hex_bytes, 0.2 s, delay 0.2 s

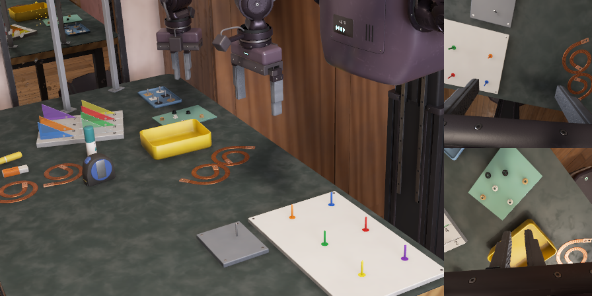R -142 655 1846, 0 100 0, 98 0 -21, 18. L 41 563 1403, 0 100 0, -57 0 82, 110. Base. Camera 811, -2 43 90, 100 6 0

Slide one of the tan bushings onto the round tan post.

9258AA9337FF7F862CD5C800800800800800800000800800800
